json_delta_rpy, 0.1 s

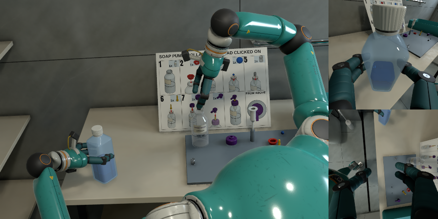R 381 -82 1137, 29 16 -94, 78 -62 13, 53, tips 0 -36 145, 12 35 146, -12 35 146. L 621 133 927, 22 -91 -34, -97 -24 1, 56, tips 0 38 145, 12 -35 146, -12 -35 146. Base. Camera -578 674 1768, 73 -48 -48, -58 -81 -7

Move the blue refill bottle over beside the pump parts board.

{"right": {"position": {"x": 6.0, "y": -0.2, "z": -2.2}, "rotation": {"roll": 2.3, "pitch": 2.4, "yaw": -10.1}}, "left": {"position": {"x": -9.2, "y": -18.6, "z": 2.7}, "rotation": {"roll": 0.0, "pitch": 0.0, "yaw": 0.4}, "grip": 0.33}}
